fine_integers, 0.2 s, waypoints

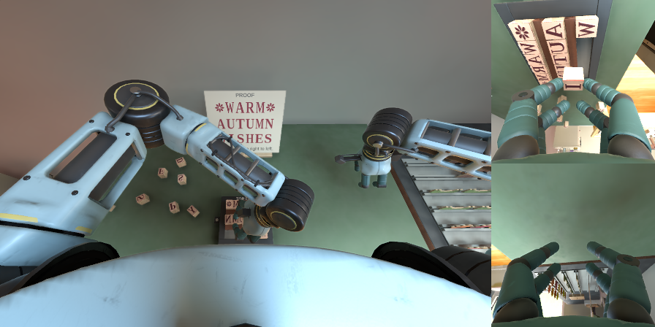R 342 -382 118, -4 -39 -92, 99 -12 1, 39, tips 18 -27 131, 19 27 131, -19 28 131, -19 -27 131. L 205 8 101, 3 40 -92, -100 6 -1, 25, tips 18 21 131, 19 -21 131, -19 -13 128, -19 13 128. Base. Head 0 60. Camera 119 -3 585, 50 0 -87, 0 -100 0
34190,-38210,11824,21290,18822,-4241,3863,1837,-2740,13078,1857,2742,13131,-1857,2765,13131,-1857,-2740,13083,20506,835,10146,-19327,20382,3941,2522,1841,2074,13083,1857,-2068,13132,-1857,-1251,12850,-1857,1272,12835,0,0,0,-9,10498

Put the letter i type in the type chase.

34197,-38191,11820,21293,18819,-4222,3936,1837,-2746,13074,1857,2826,13127,-1857,2740,13141,-1857,-2718,13069,17946,-2231,8847,-20043,20028,4022,1068,1841,1427,12909,1857,-1088,12844,-1857,-1225,12839,-1857,1243,12823,-22,0,1,10,10492
